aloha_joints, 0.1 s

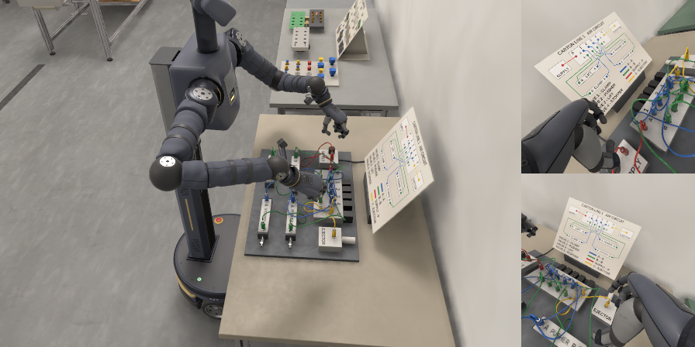R joints 70 93 -82 121 90 -38 22, 441 -331 242, -6 33 -94, 98 17 0, 47, tips 16 5 124, 15 89 124, 6 44 74, -10 40 66, -22 39 60. L joints 31 31 -41 116 34 -76 34, 505 79 169, -2 -17 -98, -93 36 -4, 18, tips 17 -25 107, 17 -72 108, 7 -43 74, -10 -40 66, -21 -39 59. Torso joints 780. Base. Camera 508 -1379 1250, -16 73 -66, 98 17 -4
[0.536, 0.542, -0.707, 2.020, 0.597, -1.324, 0.585, 0.19, 0.017, -0.025, 0.107, 0.017, -0.072, 0.108, 0.007, -0.043, 0.074, -0.010, -0.040, 0.066, -0.021, -0.039, 0.059, 1.215, 1.617, -1.427, 2.107, 1.577, -0.666, 0.387, 0.49, 0.016, 0.005, 0.124, 0.015, 0.089, 0.124, 0.006, 0.044, 0.074, -0.010, 0.040, 0.066, -0.022, 0.039, 0.060, 0.780, 0.000, 0.000, 0.000]

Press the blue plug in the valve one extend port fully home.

[0.577, 0.395, -0.814, 1.903, 0.463, -1.307, 0.583, 0.14, 0.017, -0.026, 0.106, 0.018, -0.067, 0.108, 0.006, -0.043, 0.074, -0.010, -0.041, 0.066, -0.021, -0.039, 0.060, 1.214, 1.617, -1.427, 2.107, 1.579, -0.665, 0.385, 0.49, 0.016, 0.004, 0.124, 0.015, 0.088, 0.124, 0.006, 0.044, 0.075, -0.010, 0.040, 0.066, -0.021, 0.039, 0.060, 0.780, 0.000, 0.000, 0.000]
